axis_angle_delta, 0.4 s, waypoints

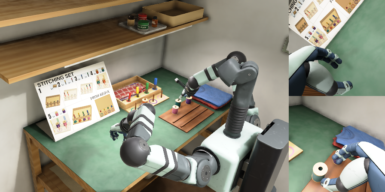R 509 -334 95, 50 4 -87, 7 -100 -1, 43, tips 12 12 104, 20 67 105, 6 67 106, -9 34 55. L 437 241 130, 0 0 -100, -100 -1 0, 40, tips 12 -14 104, 20 -66 105, 6 -66 105, -8 -34 56. Base. Camera -282 959 976, 55 -66 -51, -74 -67 7

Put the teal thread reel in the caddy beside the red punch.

right position: -0.5 -0.9 -1.2; rotation: 0.06 0.00 -1.00 0.8; thumb: 0.0 0.0 0.0; index: 0.0 0.0 0.0; middle: 0.0 -0.1 0.0; ring: 0.0 0.0 0.0
left position: 0.1 0.0 0.0; rotation: 0.50 0.86 0.11 0.1; gripper: 4.0; thumb: 0.0 0.0 0.0; index: 0.0 0.0 0.0; middle: 0.0 0.0 0.0; ring: 0.0 0.0 0.0
base: 0.0 0.0 0.0
